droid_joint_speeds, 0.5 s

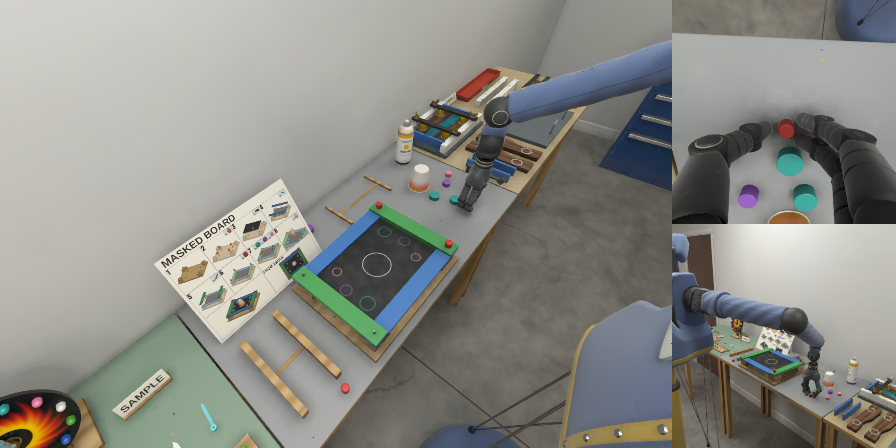R joints 73 89 -102 105 -62 -8 25, 472 -713 904, -1 -1 -100, 18 98 -1, 30, tips 0 -27 177, 15 25 178, -15 26 178. Torso joints 884. Base. Camera 375 257 1773, 41 -53 -74, -83 -55 -7

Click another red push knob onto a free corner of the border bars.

[0.00, -0.01, 0.00, -0.01, 0.00, 0.01, 0.00, 0.86, 0.000, 0.010, 0.000, 0.000, -0.010, -0.001, 0.000, -0.011, 0.000, 0.000, 0.000, 0.000, 0.000]
